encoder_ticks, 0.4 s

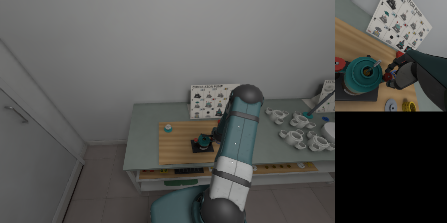R joints 32 57 114 -28 0, 499 -258 872, -1 0 -100, 85 -53 -1, 5, tips 4 33 124, 24 60 125, 5 45 77. Torso joints 787. Camera 18 159 1739, 67 -12 -73, -18 -98 0
2414,2695,3348,1732,2047,5,4,33,124,24,60,125,5,45,77,787

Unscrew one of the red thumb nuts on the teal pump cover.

2414,2696,3346,1733,2046,3,-2,32,124,32,61,125,5,45,77,787
